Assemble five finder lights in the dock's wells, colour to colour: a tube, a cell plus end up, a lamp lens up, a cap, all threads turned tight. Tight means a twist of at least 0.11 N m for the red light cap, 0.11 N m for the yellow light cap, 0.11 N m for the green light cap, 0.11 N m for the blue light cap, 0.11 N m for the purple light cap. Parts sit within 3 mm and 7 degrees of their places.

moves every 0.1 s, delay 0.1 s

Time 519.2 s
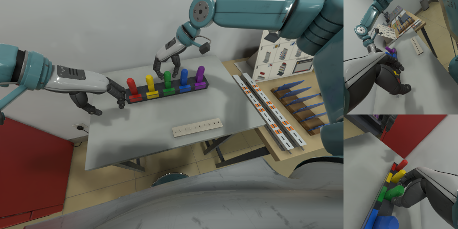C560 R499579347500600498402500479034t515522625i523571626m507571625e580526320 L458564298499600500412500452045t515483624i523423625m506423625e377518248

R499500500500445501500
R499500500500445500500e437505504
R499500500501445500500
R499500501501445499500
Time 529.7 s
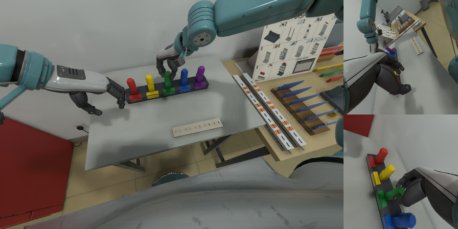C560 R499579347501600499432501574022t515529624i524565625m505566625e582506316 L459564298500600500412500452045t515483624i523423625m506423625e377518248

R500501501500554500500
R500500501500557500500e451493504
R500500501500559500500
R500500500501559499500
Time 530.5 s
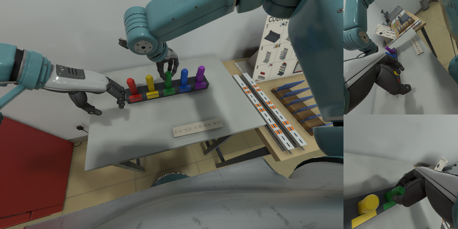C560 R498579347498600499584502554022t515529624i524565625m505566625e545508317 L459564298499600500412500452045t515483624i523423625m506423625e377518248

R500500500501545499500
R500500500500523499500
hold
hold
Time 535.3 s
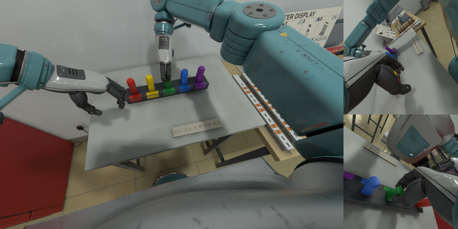C560 R498579347500600500487500401025t515524624i524564626m506566626e544529321 L459564298500600500412500452045t515483624i523423625m506423625e377518248

R500500500500518500500t502518496i499494498m500492497
R501501500500532500500t502515496e542497506
R501501500501547500500t502516495i499492497m499491496
R501500500500556500500t502518494i498491497m499490496
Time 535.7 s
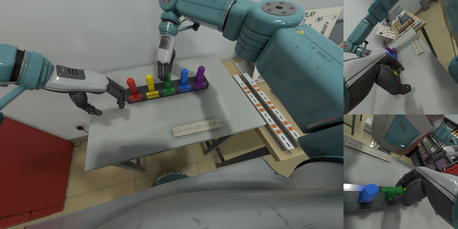C560 R498579347501600501446502416022t515528624i524564625m507565625e560528323 L459564297500600500412500452045t515483624i523423625m506423625e377518248

R501500500500559501500t502520494i498490497m499489496e565492494
R501500500500557501500t503522493
R501500500500554501500i498489497e544480488
R500500500500549501500
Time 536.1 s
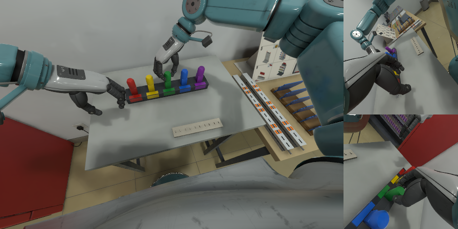C560 R498579347501600500402501481021t515528624i524564625m506565625e582524320 L458564298500600500412500452045t515483624i523423625m506423625e377518248

R500500500500542501500t502521493e517466489
R500500499500537501500
R500500500500535500500
R500500500500534500500e493473494
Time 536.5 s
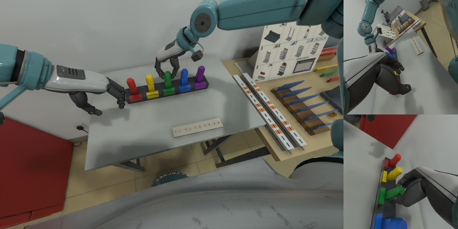C560 R498579347501600500407501537021t515528624i524564625m506565625e586509315 L459564298500600500412500452045t515483624i523423625m506423625e377518248

R500501500500534500500e493487498
R500500500500534500500
R500500500500539500500
R500500500500546500500
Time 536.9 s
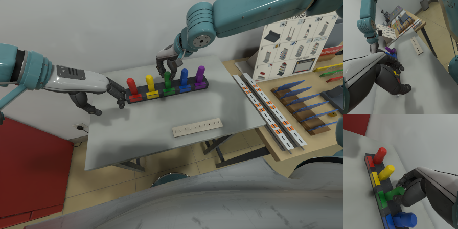C560 R498579346501600499436501577021t515528624i524564625m506565625e581505315 L459564298500600500412500452045t515483624i523423625m506423625e377518248

R500500501500553500500e462490504
R499500501500557500500
R499500501501558500500
R500500500501559500500e446502501
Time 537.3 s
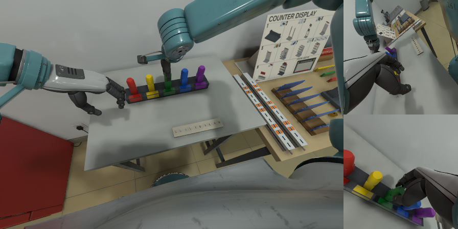C560 R498579346500600499520501598021t515528624i524564625m506565625e564502317 L459564297499600500412500452045t515483624i523423625m506423625e377518248

R500500500500559500500
R500500500500559499500
R500500500500558499500e457515497
R500500500501558499500
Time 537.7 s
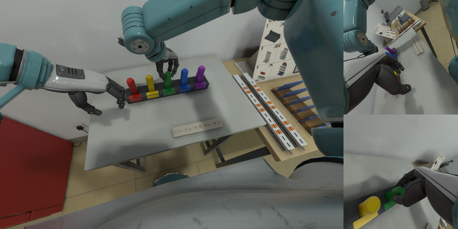C560 R498579346499600499582501558021t515528624i524564625m506565625e544507316 L459564297499600500412500452045t515483624i523423625m506423625e377518248

R500500500501550499500
R500500500500528500500
hold
hold
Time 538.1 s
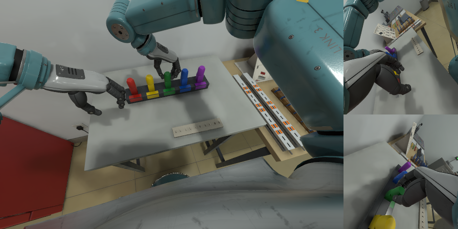C560 R498579346499600500599501515021t515528624i524564625m506565625e537512316 L459564297499600500412500452045t515483624i523423625m506423625e377518248

hold
Rt502518495i498490497m500490496
R500500501500499500500t501508499i499496499m500496499
R500500501500498500500t500499500i500501500m500501500
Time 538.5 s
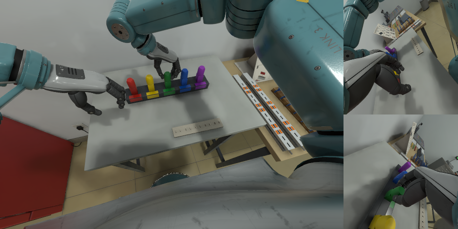C560 R498579346499600500599501516022t515528624i524564626m506565626e537512316 L459564297500600500412500452045t515483624i523423625m506423625e377518248

R500500500
R500500500500497500500t500499500i500502500m500502500
R500500500500491500500t500499500i500502500m500502500
R500500500500473500500t500496500i500505500m500505500e513486500
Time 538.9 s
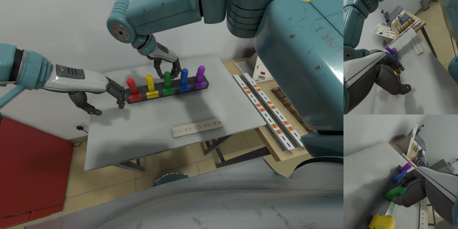C560 R498579347499600500597501523026t515526624i524567626m506568626e538511316 L459564297500600500412500452045t515483624i523423625m506423625e377518248

R500500500500454500500i500505500
R501500499500445500500i500503500m500502500
R501500499500443500500e541483502
R500500500500443500500
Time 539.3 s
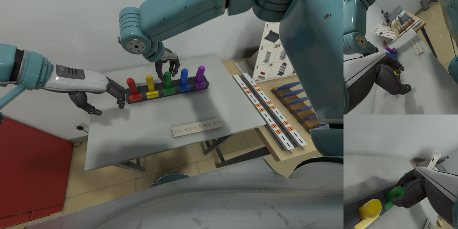C560 R498579347500600500548500588034t515522624i524571626m506571626e551504317 L459564297500600500412500452045t515483624i523423625m506423625e377518248

R500500499500443500500e548491500
R501500499499443500500
R501500500499443500500
R501500500499445501500e549508496
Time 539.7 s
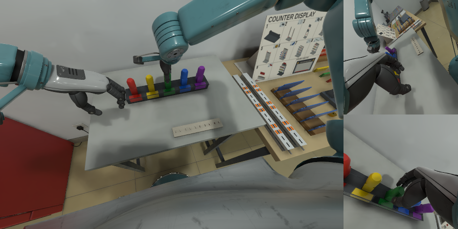C560 R498579347501600500478501598034t515522624i524571626m506571626e572503317 L459564298500600500412500452045t515483624i523423625m506423625e377518248

R501501500499447501500
R500500501499453500500e526501494
R500500502500461500500
R500499502500465501500
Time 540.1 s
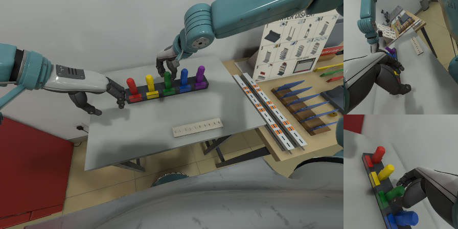C560 R498579346501600500421501562034t515522624i524571626m506571626e583505315 L459564298500600500412500452045t515483624i523423625m506423625e377518248

R500501501500465501500e513528505
R500500501500464500500e512543508
R500500501500463500500e505548509
R501500501500460500500
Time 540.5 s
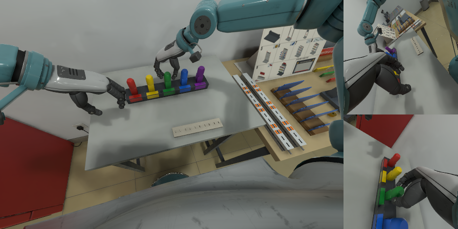C560 R498579347501600500400501509034t515522624i524571626m506571626e587520317 L459564298500600500412500452045t515483624i523423625m506423625e377518248

R500500500500455500500
R499500499500450500500
R499501500500446500500
R500501501500443500500e443507508
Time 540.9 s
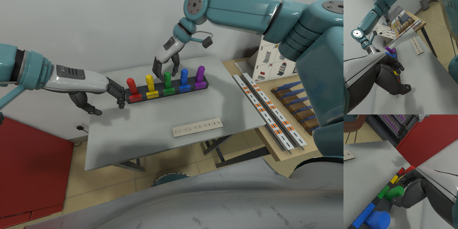C560 R498579347500600500414500449034t515522624i524571626m506571626e575530322 L459564298499600500412500452045t515483624i523423625m506423625e377518248

R499500500500442500500
R499499500501447500500
R500500499501467499500
hold
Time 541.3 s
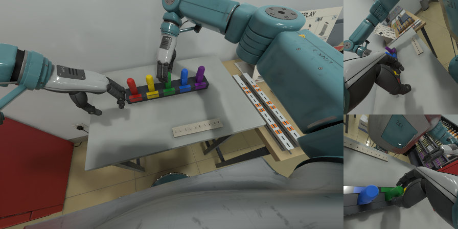C560 R498579347499600500467499406034t515522624i524571626m506571626e553531322 L459564298500600500412500452045t515483624i523423625m506423625e377518248

R501500501501498499500
hold
hold
Rt501501500i500498500m500499500
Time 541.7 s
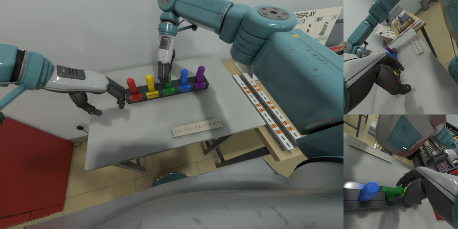C560 R498579347500600500469500405034t515522624i524571626m506571626e551531322 L459564298500600500412500452045t515483624i523423625m506423625e377518248

R500500501500501499500t501506500i500494500m500494500
R500500501501502499500i500494500
Ri500494499m500494499
Rt500499500i500498499m500494499
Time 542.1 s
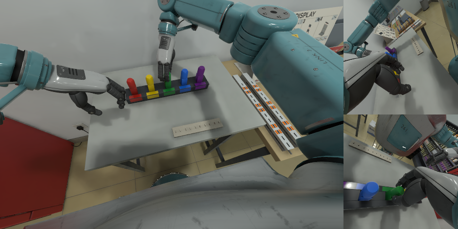C560 R498579347501600501467501406025t515526625i524566626m506566626e552531322 L459564298500600500412500452045t515483624i523423625m506423625e377518248

R501500500500501500500t500505499i499496499m500497499
R501500500500504500500t501515496i499493498m500495498
R500500500500511500500t502523493i498491497m500493496
R500500500500521500500i498491497m500492496e525498502
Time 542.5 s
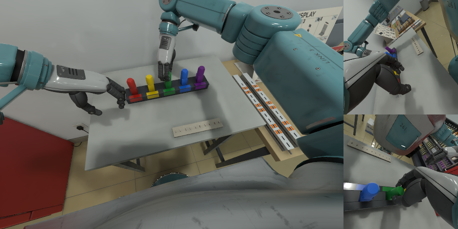C560 R498579347501600501460501408022t515528624i524564625m506564625e554531322 L459564298500600500412500452045t515483624i523423625m506423625e377518248

R501500501500537500500i498489497m500491496
R501499500500550500500t502521493m500490496e557496498
R501500500500556500500t502522493i498488497m500489496
R501500500500557501500e553487490
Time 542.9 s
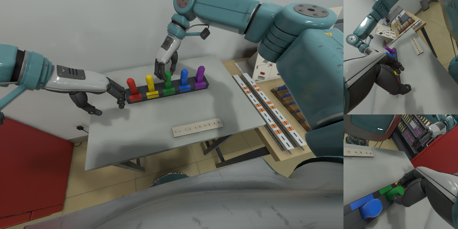C560 R498579347502600500409502459021t515528624i524565625m507565625e575529322 L459564298500600500412500452045t515483624i523423625m506423625e377518248

R500500500500553501500t503522493
R500500500500548501500e528472489
R500500500500544500500
R501500500500540501500
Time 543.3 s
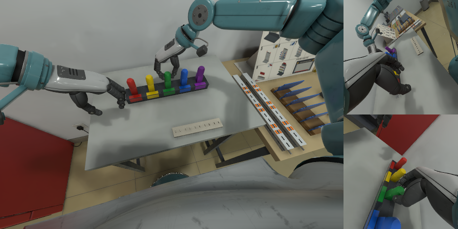C560 R499579347502600499402502519021t515528624i524565625m507565625e587519317 L458564298500600500412500452045t515483624i523423625m506423625e377518248

R500500499500538501500e498471494
R500500499500538500500e491469495
R500500500500539500500
R500500501500541500500
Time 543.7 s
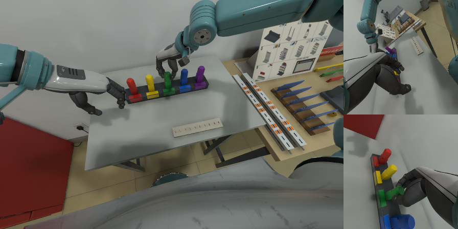C560 R499579347501600499426501567021t515528624i524565626m507565625e584508316 L459564298500600500412500452045t515483624i523423625m506423625e377518248

R500500501500545500500e473491504
R499500500500551500500
R499500500501556500500e454493505
R499500501501558500500e447495503
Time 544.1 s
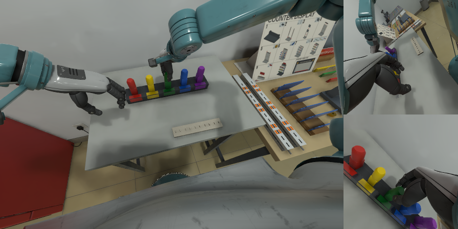C560 R498580347500600499488501599021t515528624i524564626m507564625e570505318 L459564298499600500412500452045t515483624i523423625m506423625e377518248

R500499501501558500500
R500500500500558500500e450506500
R500500500500552500500
R500500500500543499500
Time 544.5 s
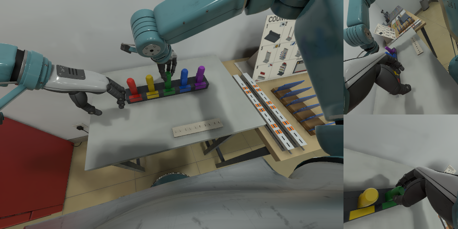C560 R498579347498600499563502577021t513528624i524564626m507565625e551506318 L459564297499600500412500452045t515483624i523423625m506423625e377518248

R500500500500537499500t507522493m499488495
R501500500501534499500e477509497
R501500500501526500500
R501500499500514500500t512523493
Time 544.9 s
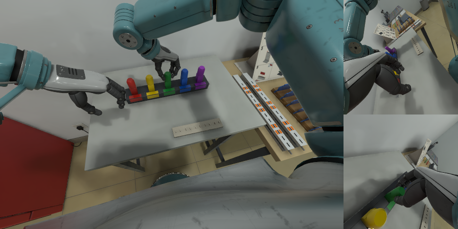C560 R498579347499600500592501540021t508528623i524563625m507566626e542510317 L459564298500600500412500452045t515483624i523423625m506423625e377518248

hold
Rt515523493
R500500500
Rt512518495i498492497m499490496
R500500501500501500500t503506499i499497499m500497499
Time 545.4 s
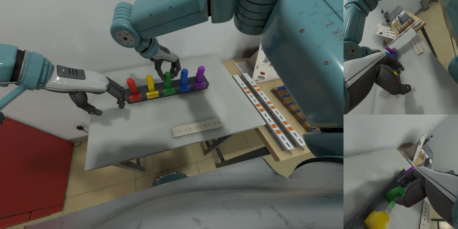C560 R498579347499600500593501537021t509528624i524563625m506565626e541511317 L459564298500600500412500452045t515483624i523423625m506423625e377518248

R500500500500502500500t499500500i500501500m500501500
Rt500499500i500501500
R500500500t501499500i500502500m500502500
R500499501t501498500i500502500m500503500
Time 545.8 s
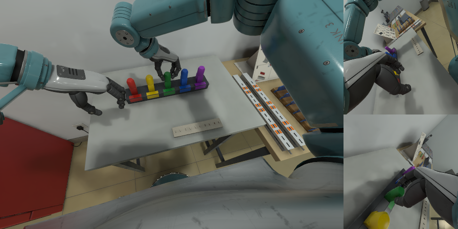C560 R498579347499600500593501536025t508526624i525565625m507567626e541511317 L459564298500600500412500452045t515483624i523423625m506423625e377518248

R500496500t502495500i500507500m500505500
R500487500500499500500t504489500i499511500m500510500
R503478499500496500500t505492501m500507500
R516473495500485500500
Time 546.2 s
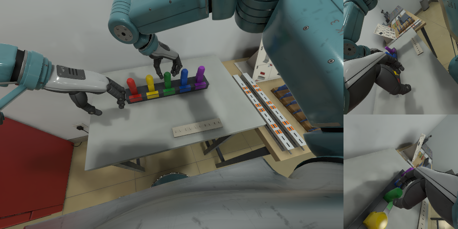C560 R499573346499600500592501540045t513517624i524576626m507576626e542508316 L459564298500600500412500452045t515483624i523423625m506423625e377518248

R530473491500473500500t503499501e549470498
R542475487500468500500t502500500e564470495
R548478485500467500500e572476490
R550480483499467500500
